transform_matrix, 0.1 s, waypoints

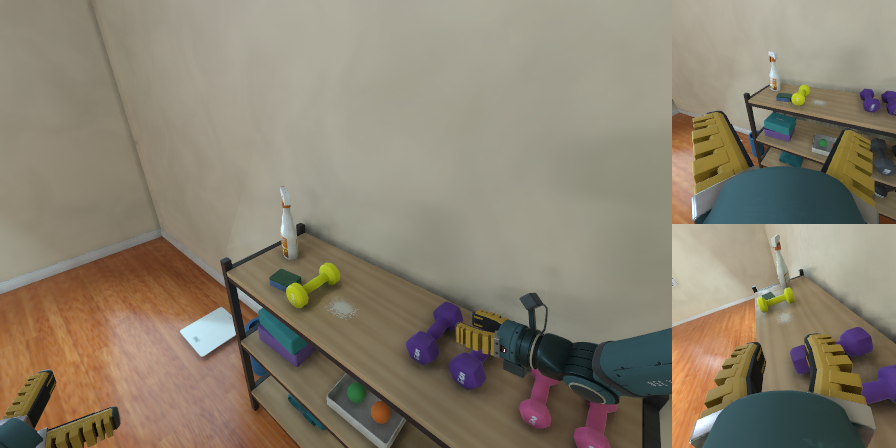R 535 -305 204, 77 57 -27, 57 -82 -10, 45. L 396 344 252, 92 -38 -7, -39 -91 -17, 87. Camera 101 -5 676, 88 -5 -47, -6 -100 0
right matrix: 0.279 0.570 0.772 0.535 0.077 -0.815 0.574 -0.305 0.957 -0.101 -0.271 0.204; gripper: 0.045
left matrix: 0.001 -0.385 0.923 0.396 -0.180 -0.908 -0.379 0.344 0.984 -0.166 -0.070 0.252; gripper: 0.087

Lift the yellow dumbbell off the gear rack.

right matrix: 0.470 0.524 0.710 0.580 -0.010 -0.801 0.599 -0.272 0.882 -0.289 -0.371 0.178; gripper: 0.043
left matrix: 0.000 -0.386 0.923 0.396 -0.180 -0.908 -0.379 0.344 0.984 -0.166 -0.070 0.252
